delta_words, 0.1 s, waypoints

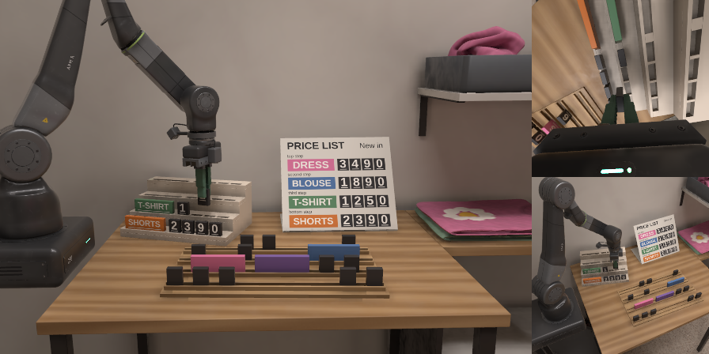R -157 305 1283, 0 100 0, 41 0 91, 11. Base. Camera 1225, 0 20 98, 100 1 0

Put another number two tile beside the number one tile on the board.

R left 20 down 25 away 27 ccw 6 close 11 B500500499
